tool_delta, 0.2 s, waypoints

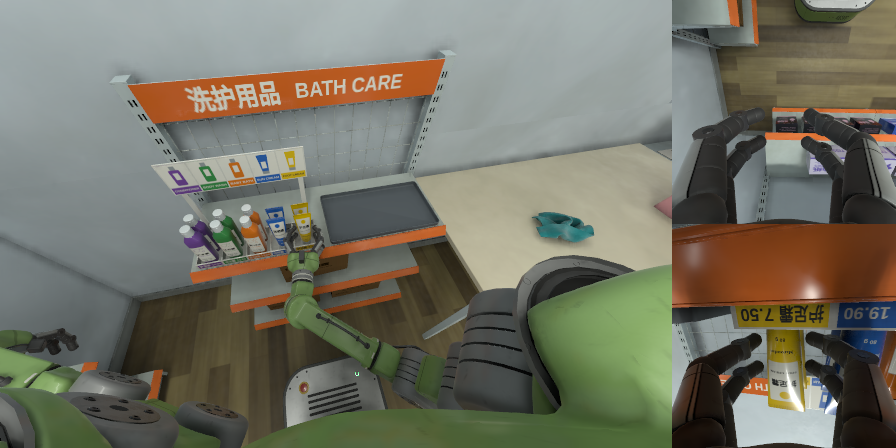R -101 610 417, -5 5 100, -100 -1 -5, 48, tips 18 -32 146, 18 32 146, -18 33 146, -18 -33 146. L -634 596 49, 0 100 0, 21 0 -98, 42, tips 19 29 146, 18 -29 147, -18 -29 146, -18 29 147. Base. Camera 672, 0 80 60, 100 0 0

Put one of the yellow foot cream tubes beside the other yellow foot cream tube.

R502492470500500500501t500500500i500500500m500500500r500500500 L500500500499500500501t500500500i500499500m500500500r500500500 B500500500
